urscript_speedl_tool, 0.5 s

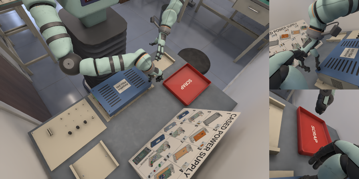R 162 646 421, 0 100 0, 100 0 2, 23, tips 12 21 104, 18 57 105, 4 57 105. L 147 579 556, -45 86 -24, -16 19 97, 81, tips 13 31 88, 18 -110 90, 3 -111 91. Base. Camera 731, 7 88 48, 100 -8 0

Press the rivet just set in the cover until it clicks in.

speedl(in_tool([-0.001, -0.002, 0.013, 0.00, 0.00, 0.00]), a=5) # right
rq_move(181) # right
set_thumb([0.000, 0.000, 0.000]) # right
set_index([0.000, 0.000, 0.000]) # right
set_middle([0.000, 0.000, 0.000]) # right
speedl(in_tool([0.001, 0.000, 0.001, 0.00, 0.00, 0.00]), a=5) # left
rq_move(0) # left
set_thumb([0.000, 0.000, 0.000]) # left
set_index([0.000, 0.000, 0.000]) # left
set_middle([0.000, 0.000, 0.000]) # left
set_base([0.000, 0.000, 0.000])
